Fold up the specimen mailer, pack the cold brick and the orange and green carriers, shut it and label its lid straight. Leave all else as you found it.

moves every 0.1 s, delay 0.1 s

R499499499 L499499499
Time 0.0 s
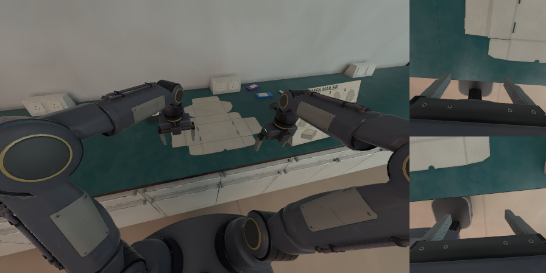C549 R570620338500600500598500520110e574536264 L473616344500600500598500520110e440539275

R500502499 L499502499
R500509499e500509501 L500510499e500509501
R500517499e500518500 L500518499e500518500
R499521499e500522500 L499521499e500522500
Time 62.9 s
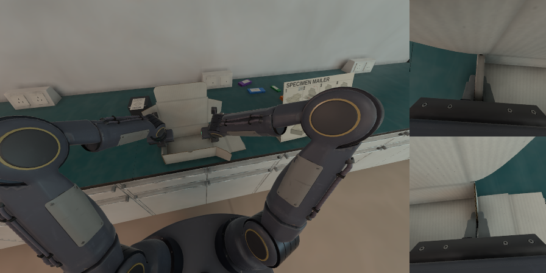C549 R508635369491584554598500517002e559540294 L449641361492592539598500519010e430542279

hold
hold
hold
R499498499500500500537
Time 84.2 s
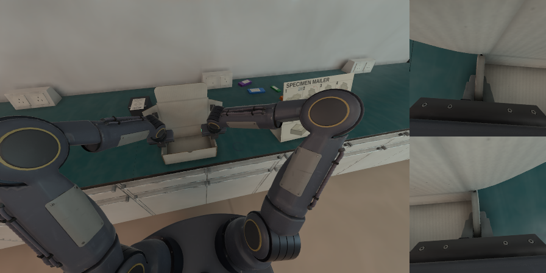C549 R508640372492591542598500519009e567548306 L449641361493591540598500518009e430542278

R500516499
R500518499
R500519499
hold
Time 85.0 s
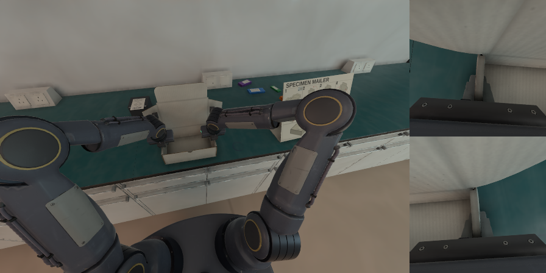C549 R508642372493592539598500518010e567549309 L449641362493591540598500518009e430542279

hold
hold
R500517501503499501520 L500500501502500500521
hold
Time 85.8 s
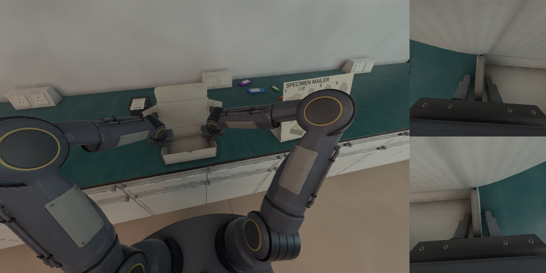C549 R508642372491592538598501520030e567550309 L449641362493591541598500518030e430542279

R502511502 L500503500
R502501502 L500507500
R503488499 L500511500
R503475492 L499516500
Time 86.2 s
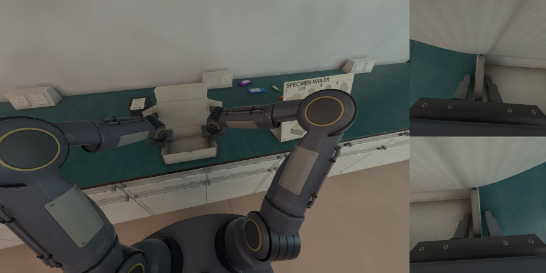C549 R508641371492592538598501519030e567549308 L449641362493591541598499518030e430542278

R503465486 L499518500
R503465484
R503466485 L498512500
R503465484 L498502501
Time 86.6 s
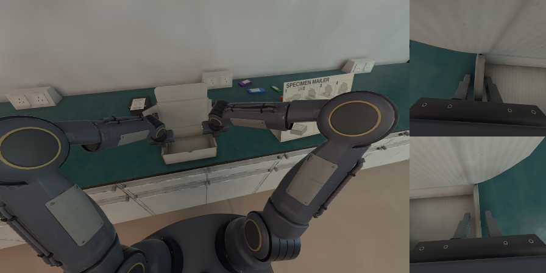C549 R510627366492591542598500519030e569544298 L450642361494592539598499518030e429543279

R502474488 L498489498
R501487494 L500475492
L503466486503500501500
L503464483
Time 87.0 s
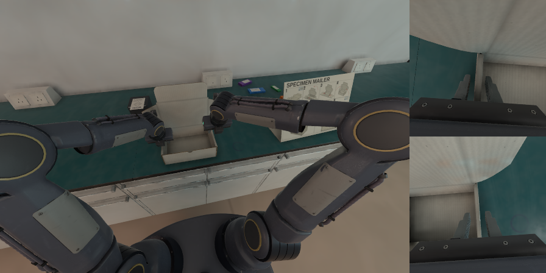C549 R510618361492591542598500519030e571540288 L450634358493591541598500518030e429540274

L503465484
L503466484
L502474487
L501487493
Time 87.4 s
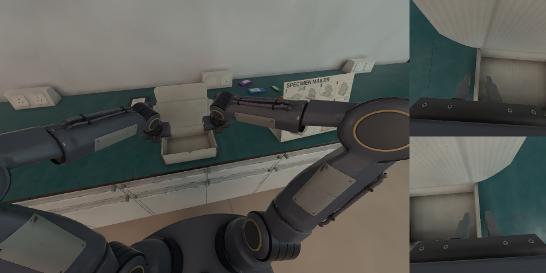C549 R510618361492591541598500519030e571540288 L451620352493590542598500518030e426537262

hold
L500500500
hold
R504496491499504500540 L497497489499500500500
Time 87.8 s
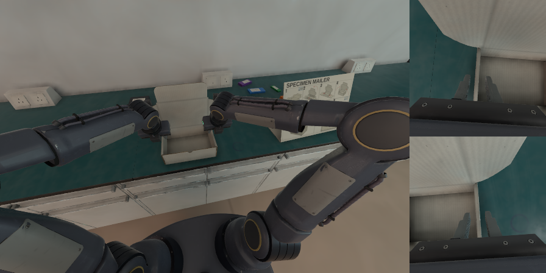C549 R510618362492591541598500519030e571540288 L451618351493591542598500518030e426536260

R513490477496511501540 L491491472496500499500
R519485466495516501540 L486486459495500499500
R520485463494517501540 L485484455495499499500
R520485463494517501536 L485485455494499499500
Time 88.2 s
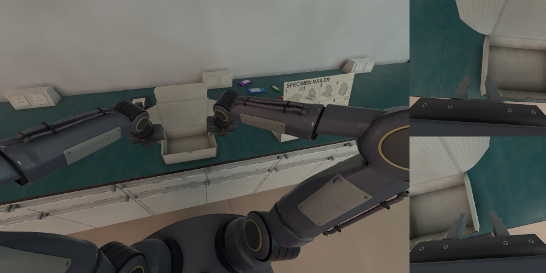C549 R516614351497593537600502502055e572538280 L447614339493593537598500518030e422536250

R521485463494517501500 L486486456493500499500
R521485463494517501500 L486485455493500499500
R521486464493517501500 L486485456494500499500
R521485464493517501500 L485485455494500499500
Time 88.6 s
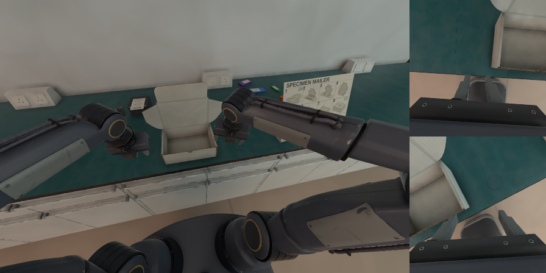C549 R525607336504596529597503476084e574536264 L440607319495596528598500519030e418537233

R521485464494517501500e497501463 L485486456494499499500
R521485464494517501500e495503462 L485486456493499499500
R521485463493517501500e494505464 L485485455493500499500
R515489472495513500500 L489488466495500499500
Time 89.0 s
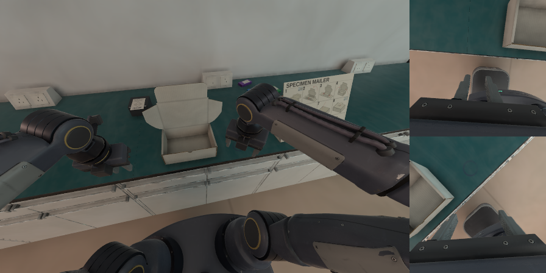C549 R534601321508598519588502452084e573537247 L434601301497598520598499519030e415542216

R508494486497507500500 L495494483
hold
hold
hold
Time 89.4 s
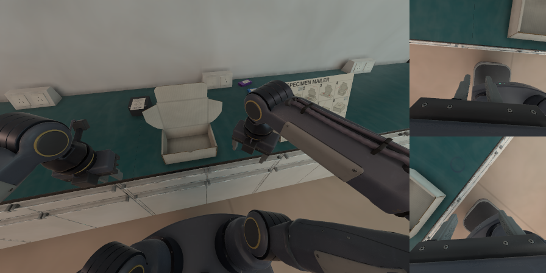C549 R537598315509599514583500444084e572539240 L432599294497599517598499519030e414545208

R500500500
hold
R501501501 L500500501
hold
L499500500
hold
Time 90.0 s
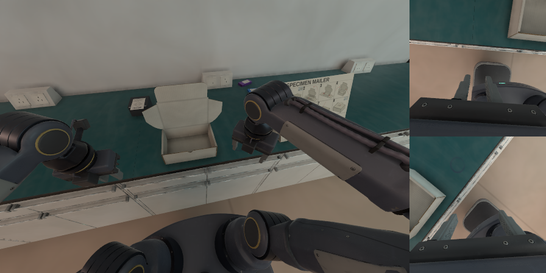C549 R537599315509599514583500445084e572538240 L432599294497599517598499519030e414545209

hold
hold
R501496500e500497500 L501496500e501496500
R501491500e500491500 L501491500e501490500
R500485500e500485500 L500485500e500484500
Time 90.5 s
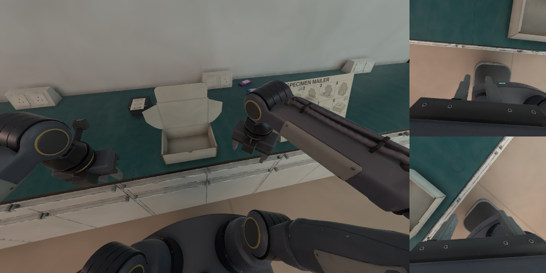C549 R537598315509599514583500445084e572538240 L432599294497599517598499520030e414545209

R500480499e500481500 L500480499e500481500
R500475499e500479500 L500475499e500479501
R500474500e500479500 L501474500e500479501
R500478500e500480500 L501478500e500479501
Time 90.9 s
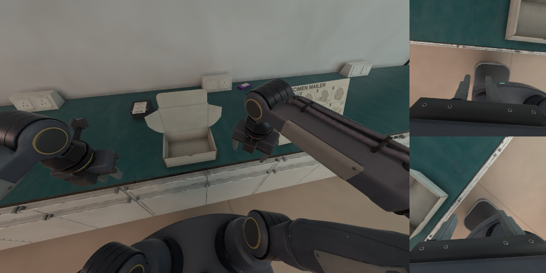C549 R537598315509599514583500445084e572539240 L432598294497599517598499520030e414545209

R500480500e500479500 L500480500e500479500
R500478500e500479500 L500478500e500479500
R500480500e500480500 L500480499e500480500
R501480500e500480500 L500480499e500479500
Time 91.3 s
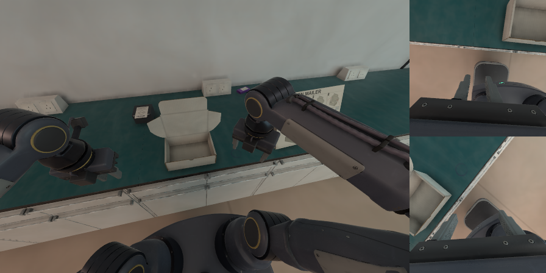C549 R537597315509599514583500445084e572538240 L432597294497599517598499519030e414545209

R501480499e500479500 L500480500e500479501
R500478499e500479500 L501478500e500479501
R500479500e500479500 L501479500e500478501
R500479500e500479500 L500479500e500478500
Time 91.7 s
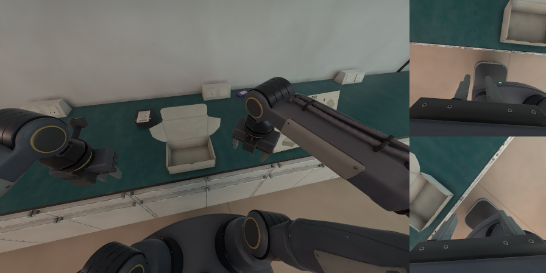C549 R537597315509599514583500445084e572539240 L432597294497599517598499519030e414545209

R500480500e500479500 L500479500e500479500
R500480500e500480500 L500480499e500480500
R500480500e500479500 L500481499e500479500
R501484499e500479500 L500485500e500479500
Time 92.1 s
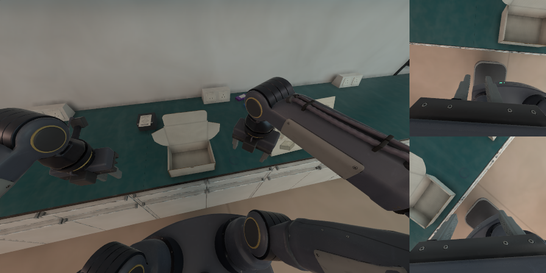C549 R537597316509599514583500445084e572538240 L432597294497599517598499519030e414545209

R501491499e500485500 L501490500e500485500
R500497500
hold
hold
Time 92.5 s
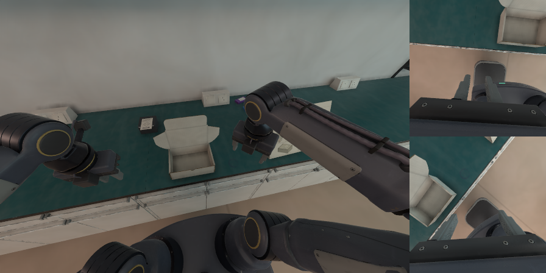C549 R537599315509599514583500445084e572539240 L432599294497599517598499519030e414545209

hold
hold
B499499502
B498496507
L500499499 B495493514
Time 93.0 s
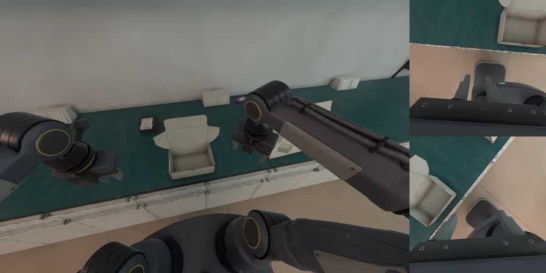C549 R537599315509599514583500445084e572538240 L432599294497599517598499519030e414545209

B493490521
B491486528
B489483534
B488480540
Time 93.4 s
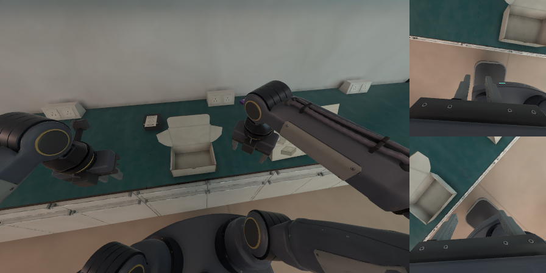C549 R537599315509599514583500445084e573538240 L432599294497599517598499519030e415545209

B486476547
B484473552
B482471557
B481468563
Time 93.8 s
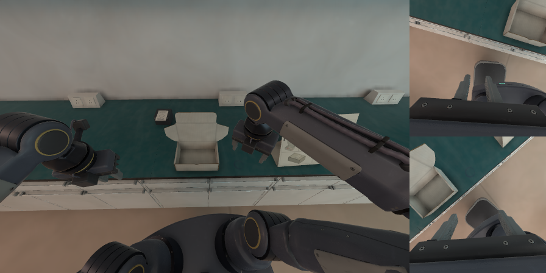C549 R537599315509599514583500445084e572538241 L432599294497599517598499519030e414545209

B480466566
B479464570
B478462575
B477461577
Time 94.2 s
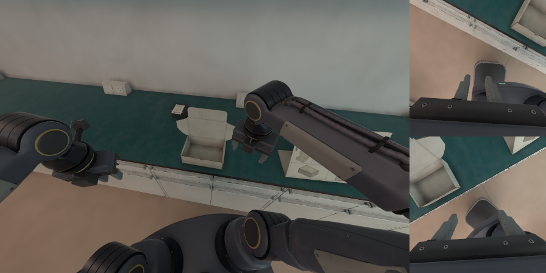C549 R537599315509599514583500445084e573538241 L432599294497599517598499519030e414545209

B476460578
B476458582
B476457584
B475457583
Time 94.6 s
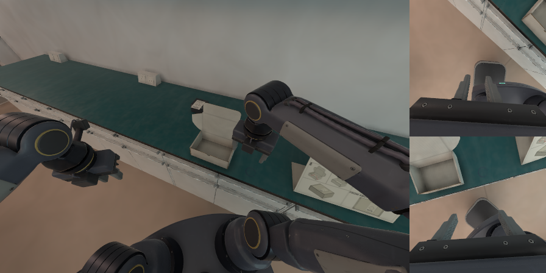C549 R537599316509599514583500445084e573538241 L432599294497599517598499519030e414545209

B475456584
B475456584
B476458582
B477459581
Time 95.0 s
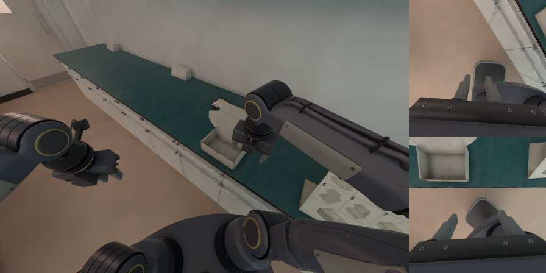C549 R537599316509599514583500445084e572539241 L432599294497599517598499519030e414545209

B477460578
B477461575
B478462573
B480464570
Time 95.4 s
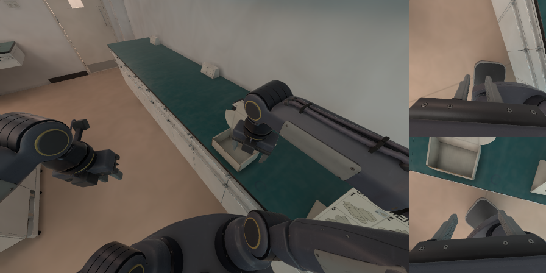C549 R537599316509599514583500445084e572538241 L432599294497599517598499519030e414545209

B480466567
B481469562
B483472555
B484474552
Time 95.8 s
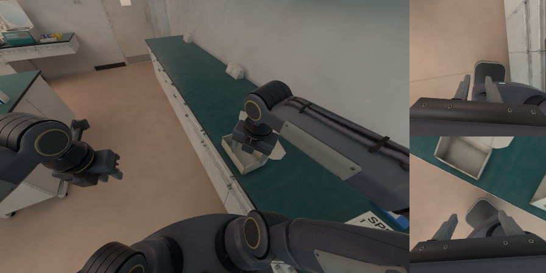C549 R537599316509599514583500445084e572538241 L431599294497599517598499519030e414545209

B486477546
B488480540
B490484532
B491487526
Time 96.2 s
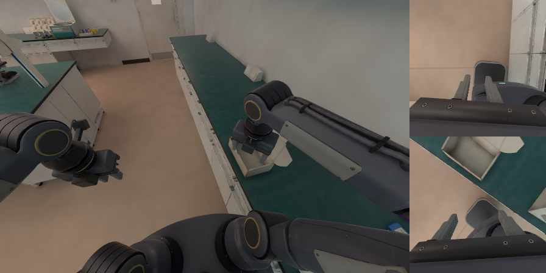C549 R537599316509599514583500445084e572538241 L431599294497599517598499519030e414545209

B493490520
B496493514
B498497506
hold
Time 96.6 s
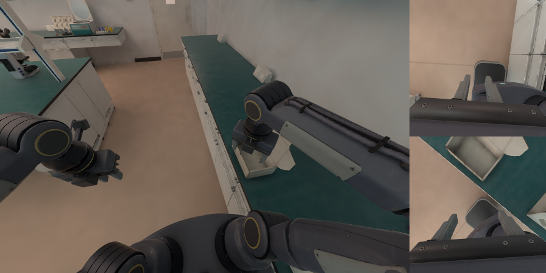C549 R537599316509599514583500445084e572539241 L431599294497599517598499519030e414545209

hold
hold
hold
R520507492500508499500
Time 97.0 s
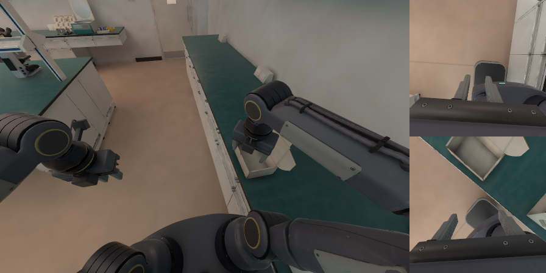C549 R537599315509599514583500445084e572538241 L432599294497599517598499519030e414545209

R540515484500516497500
R547517480500518496500
R548517481500518496500
R547516482500518496500
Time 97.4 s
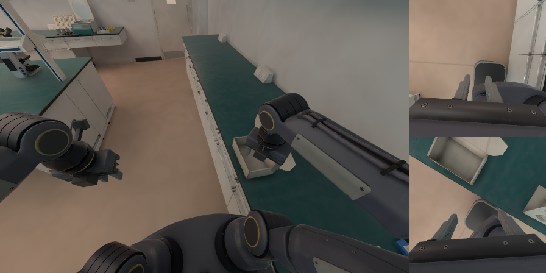C549 R551604310515598512571497430084e569541230 L432599294497599517598499519030e414545209

R547517482500518496500
R547517482500518496500
R547517481500519496500
R548517481500519496500
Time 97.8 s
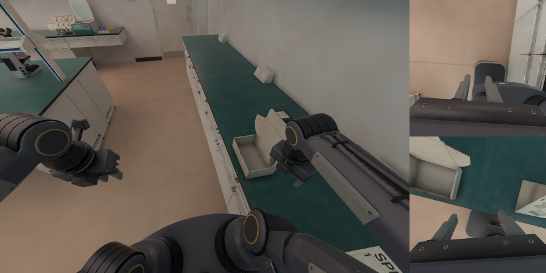C549 R571612302522597507550494414084e562543221 L432599294497599517598499519030e414545209

R547516482499518495500
R548516482499518495500
R548517482500519496500
R548517481500519496500
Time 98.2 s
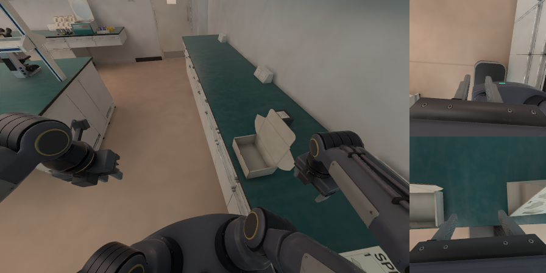C549 R592619294528596499524492403084e555541222 L432599294497599517598499519030e414545209

R547516482500518495500
R547517482500518495500
R548517482500518495500
R548517482500518495500
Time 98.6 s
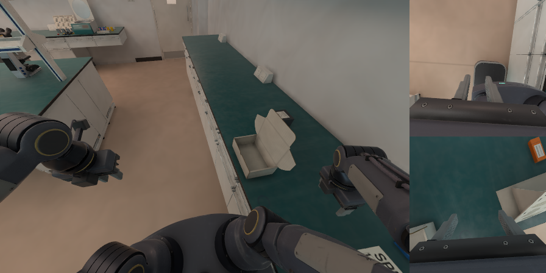C549 R612627286532594490495491401084e555537233 L432599294497599517598499519030e414545209

R548517482500518496500
R548517482499519496500
R548516483499518495500
R547517483500518495500
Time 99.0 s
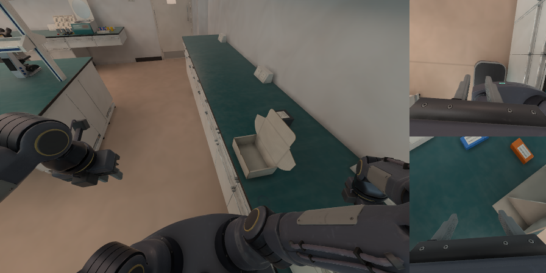C549 R633635277533592480467492406084e563534251 L432599294497599517598499519030e414545209

R548517481500518496500
R548517482500518496500
R549517482500518495500
R547517482500518495500
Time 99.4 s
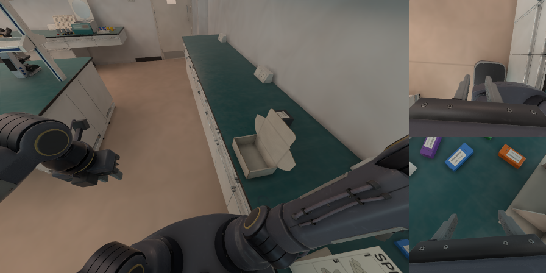C549 R653642269531591471442494419084e577538271 L432599294497599517598499519030e414545209

R547517482500518496500
R548518482500518496500
R548518482500518496500
R548518482500519496500
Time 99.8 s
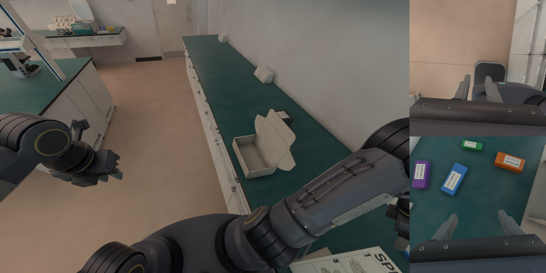C549 R673650261527589463422498437084e594552285 L431599294497599517598499519030e414545209

R548518482500519495500
R547517482500518495500
R546517482500517496500
R538515485500514497500
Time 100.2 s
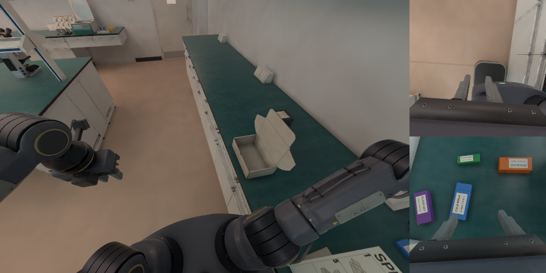C549 R694657253520587456407502462084e612572288 L431599294497599517598499519030e414545209

R531512488500512497500
R528510490500511497500
R519521492500508497500
R507538496
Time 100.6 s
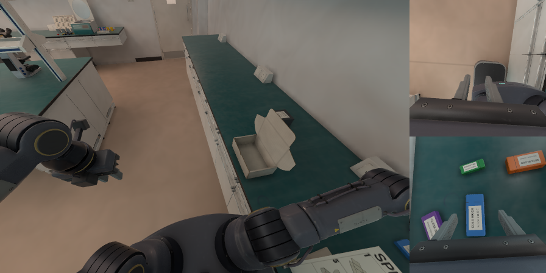C549 R709663247514587452402506482084e624595280 L431599294497599517598499519030e414545209

R501533500
R499515500
hold
hold
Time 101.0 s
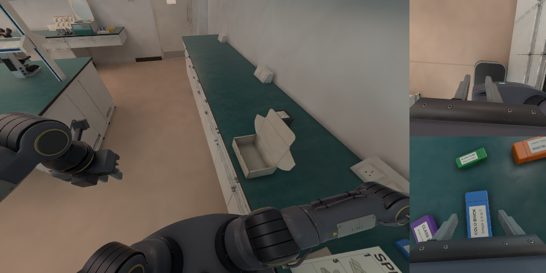C549 R711675246514586452401507484084e627605278 L431599294497599517598499519030e413545209

hold
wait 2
R499498500
hold
hold
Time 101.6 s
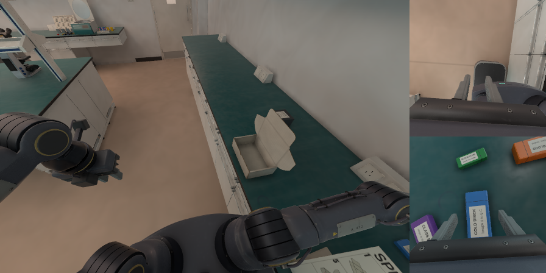C549 R711675246514586452402507484084e627605279 L431599294497599517598500519030e413545209

R499501500
R500511501
R500521502500499500500
R500520501
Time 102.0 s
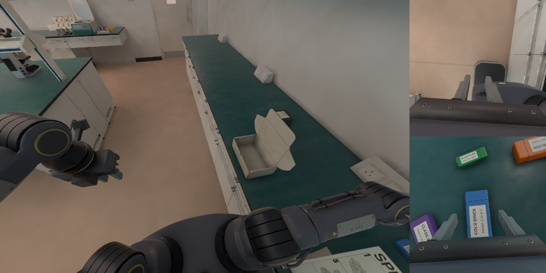C549 R711677247514586452402507484084e627607278 L431599294497599517598499519030e414545209

R500511500
R499505499
R499501500
hold
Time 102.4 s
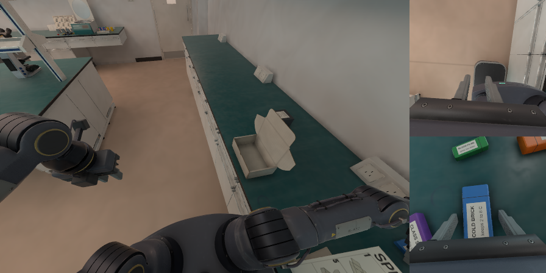C549 R711683247514586452402507483084e627611278 L431599294497599517598499519030e413545209

R499499500500500500460
R499498500500500500460
R499499500500500500460
hold
R499499500500500500460
R499499500500500500460
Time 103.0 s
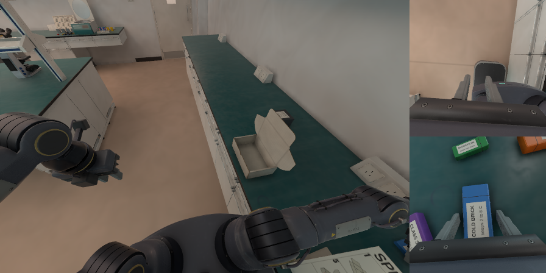C549 R711683247514586452402507483067e627611278 L431599294497599517598499519030e413545209

R499499500500500500490
R499499499500500500490
R499498499500500500490
R499493500
R499485500
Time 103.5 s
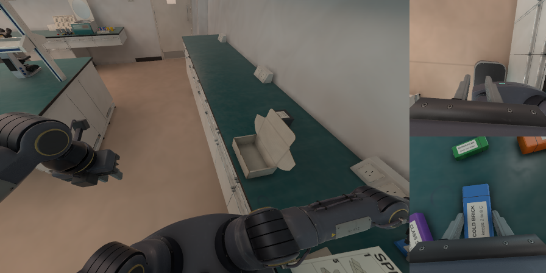C549 R711683247514586452402507483057e627611278 L431599294497599517598500519030e413545209

R499471500
R499462500
R499473500
R499490499
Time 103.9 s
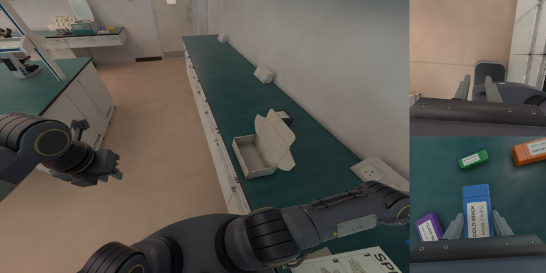C549 R712671247515586452402507483057e627604278 L431599294497599517598499519030e414545209

hold
hold
R487497506500497500500
R475495512500494500500
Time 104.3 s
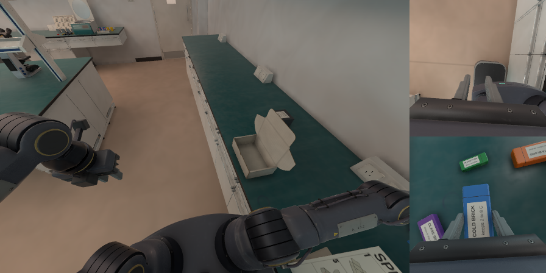C549 R711670247514586452402507483057e626603278 L431599294497599517598500519030e413545209

R469493516500492500500
R465493517500491501500
R458493521501489501500
R452492523501488501500
